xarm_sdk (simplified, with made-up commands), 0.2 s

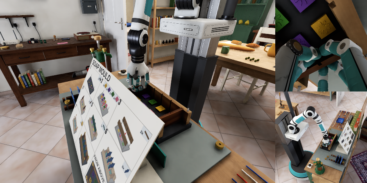R 468 134 81, -2 -4 -100, 0 -100 4, 15, tips 0 -12 141, 13 -9 143, 7 16 144, -6 16 143, -13 -10 142. Base. Camera 782 674 441, -43 -74 -52, -86 50 0
arm.set_servo_cartesian([468.2, 133.5, 80.9, 177.8, 1.0, 0.1])
arm.set_gripper_position(79)
arm.move_thumb(0.0, -11.7, 140.6)
arm.move_index(12.6, -9.4, 142.5)
arm.move_middle(6.6, 15.9, 143.5)
arm.move_ring(-6.3, 15.9, 143.4)
arm.move_little(-12.7, -9.6, 142.2)
base.move(0.0, 0.0, 0.0)

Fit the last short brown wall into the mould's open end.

arm.set_servo_cartesian([468.3, 134.6, 79.9, 177.8, 1.0, 0.1])
arm.set_gripper_position(85)
arm.move_thumb(0.0, -13.7, 139.6)
arm.move_index(13.7, -10.4, 141.5)
arm.move_middle(8.6, 16.9, 142.5)
arm.move_ring(-8.3, 15.9, 142.5)
arm.move_little(-13.7, -10.6, 141.2)
base.move(0.2, -0.1, 0.0)
